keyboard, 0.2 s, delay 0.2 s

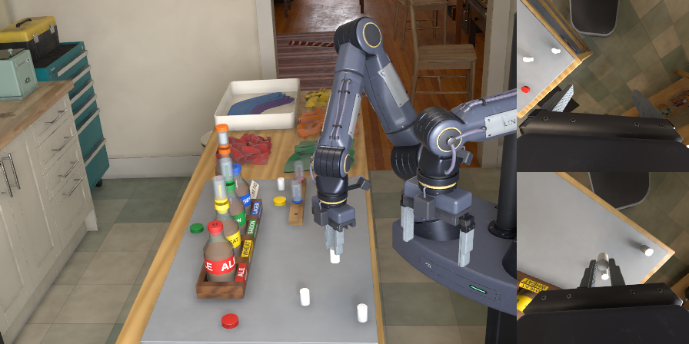R 111 831 1290, 0 100 0, 50 0 -87, 22. L 264 640 972, 0 100 0, 63 0 -78, 110. Base. Camera 1829, -4 43 90, 100 9 0

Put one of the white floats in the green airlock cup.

R> a27 r27 w28 x3
